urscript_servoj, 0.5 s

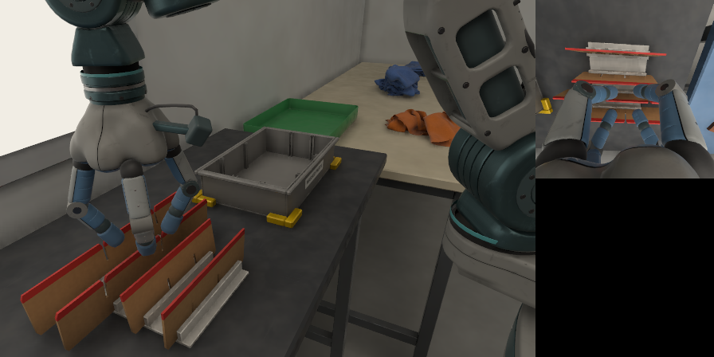R joints 12 -44 27 78 -1 76 -22, 589 201 109, -1 0 -100, 57 82 0, 43, tips 0 -29 158, 33 0 158, 0 33 158, -33 0 158. Torso joints 538. Camera 260 426 357, 49 -75 -44, -84 -54 -1
servoj([0.2016, -0.7646, 0.4678, 1.3549, -0.0194, 1.3255, -0.3775])
rq_move(187)
set_thumb([0.000, -0.029, 0.158])
set_index([0.033, 0.000, 0.158])
set_middle([0.000, 0.033, 0.158])
set_ring([-0.033, 0.000, 0.158])
set_torso([0.538])

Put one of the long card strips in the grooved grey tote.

servoj([0.1861, -0.7140, 0.5411, 1.2977, 0.0005, 1.3002, -0.3809])
rq_move(196)
set_thumb([0.000, -0.027, 0.157])
set_index([0.028, 0.000, 0.158])
set_middle([0.000, 0.028, 0.158])
set_ring([-0.028, 0.000, 0.158])
